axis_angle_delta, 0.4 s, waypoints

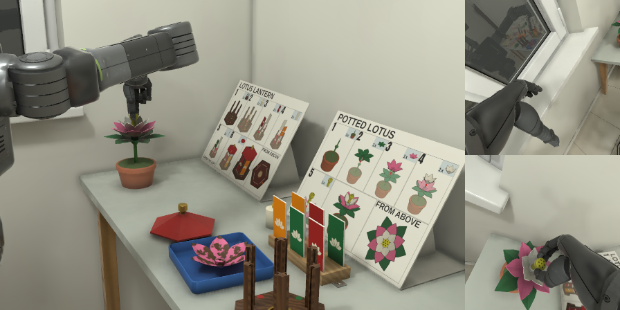R 637 -270 215, 0 0 -100, 99 12 0, 20, tips 15 30 124, 24 65 125, 6 66 124, -10 40 61, -21 40 55. L 411 237 356, 0 0 -100, -100 0 0, 96, tips 15 12 123, 21 -106 124, 4 -106 125, -13 -107 122, -28 -104 102. Camera -967 -557 591, 95 0 -30, 0 -100 0

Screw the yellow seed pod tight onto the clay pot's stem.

right position: 0.0 0.1 0.0; rotation: 0.00 0.00 -1.00 33.8; gripper: 0.5; thumb: 0.1 1.8 -0.6; index: -0.1 -0.9 -0.2; middle: 0.0 -0.8 -0.3; ring: 0.0 0.0 -0.3; little: 0.0 0.0 -0.3
left position: 0.0 0.0 0.0; rotation: -0.83 0.03 0.56 0.1
